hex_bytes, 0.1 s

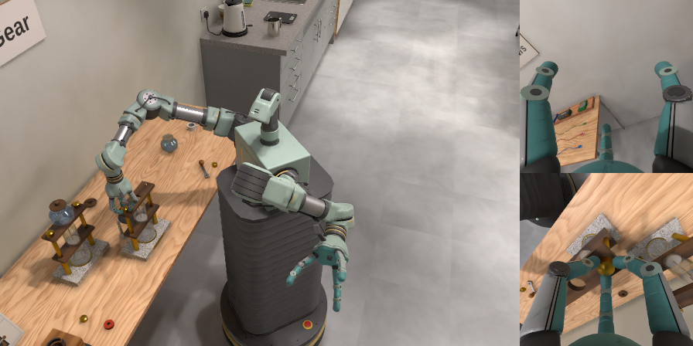R -531 1229 1201, 0 100 0, -100 0 2, 22, tips 0 -19 146, 16 10 146, -17 9 146. L 143 956 651, -30 7 -95, -95 0 30, 142, tips 0 82 147, 71 -41 147, -71 -41 147. Base. Camera 1500, -1 66 75, 100 1 0

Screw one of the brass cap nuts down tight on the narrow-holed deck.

8008008007FD802A7AF33800800800800800800800800800800800800800800800000800800800800800800800800800800800800
